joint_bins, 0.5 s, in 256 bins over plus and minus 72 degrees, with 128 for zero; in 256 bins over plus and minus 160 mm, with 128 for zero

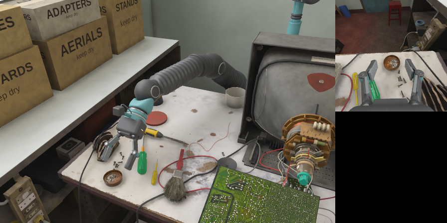R joints -32 45 42 18 37 159, 795 518 49, 60 60 -54, 71 -71 0, 70. Torso joints 155. Camera 816 1110 591, -24 -80 -55, -95 32 -4

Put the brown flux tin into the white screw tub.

128 130 126 128 128 128 185 128
